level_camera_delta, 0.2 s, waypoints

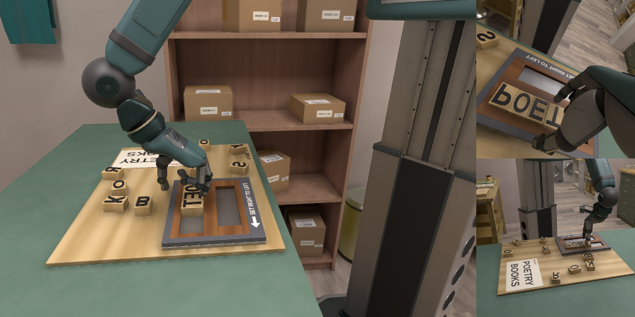R -103 292 537, -11 96 25, 99 13 -7, 40, tips 15 9 125, 15 84 126, 6 44 73. Base. Camera 359, 0 39 92, 100 0 0

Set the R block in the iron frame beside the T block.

R481495514511531517501t500499500i500500500m500500500 B500500500
